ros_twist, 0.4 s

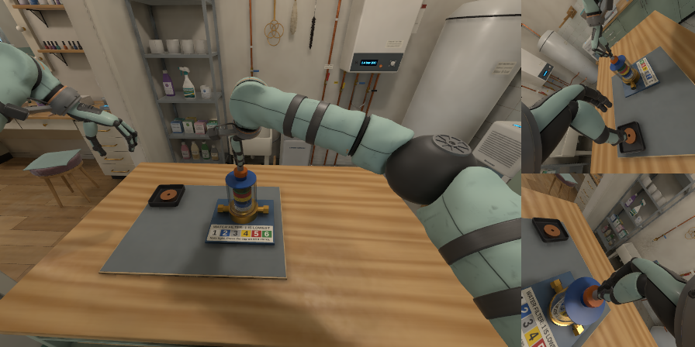R 597 74 219, -4 -1 -100, 94 34 -4, 0, tips 12 34 105, 18 41 105, 3 38 104. L 567 371 270, 0 0 -100, -42 91 0, 48, tips 13 -9 105, 18 -69 106, 4 -70 105. Base. Head 1 28. Camera 146 5 500, 82 2 -58, 2 -100 0

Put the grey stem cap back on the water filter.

right_twist: {linear: {x: 0.002, y: 0.001, z: 0.041}, angular: {x: 0.00, y: 0.00, z: 0.00}}
right_gripper: {position: 0.000}
right_thumb: {thumb_x: 0.001, thumb_y: -0.009, thumb_z: 0.003}
right_index: {index_x: -0.001, index_y: 0.008, index_z: 0.003}
right_middle: {middle_x: 0.000, middle_y: 0.008, middle_z: 0.001}
left_twist: {linear: {x: 0.004, y: 0.000, z: -0.001}, angular: {x: 0.00, y: 0.00, z: 0.00}}
left_gripper: {position: 0.048}
left_thumb: {thumb_x: 0.000, thumb_y: 0.000, thumb_z: 0.000}
left_index: {index_x: 0.000, index_y: 0.000, index_z: 0.000}
left_middle: {middle_x: 0.000, middle_y: 0.000, middle_z: 0.000}
cmd_vel: {linear: {x: 0.000, y: 0.000}, angular: {z: 0.000}}
head: {pan: 0.00, tilt: 0.00}
